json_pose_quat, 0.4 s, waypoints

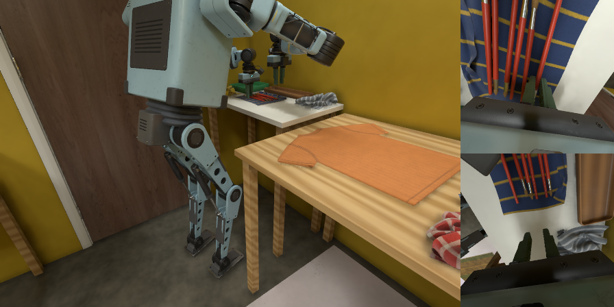R 424 -139 909, 1 0 -100, 96 -27 1, 24. L 438 59 817, -1 0 -100, -96 27 1, 10. Base. Camera -597 -796 1127, 63 63 -44, 69 -73 -6
{"right": {"position": [0.424, -0.139, 0.909], "rotation": [0.001, 0.798, 0.603, 0.003], "gripper": 0.024}, "left": {"position": [0.438, 0.059, 0.817], "rotation": [0.001, 0.606, -0.796, -0.003], "gripper": 0.010}, "base": [0.000, 0.000, 0.000]}

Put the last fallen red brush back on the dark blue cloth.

{"left": {"position": [0.449, 0.055, 0.821], "rotation": [0.001, 0.605, -0.796, -0.002], "gripper": 0.007}}
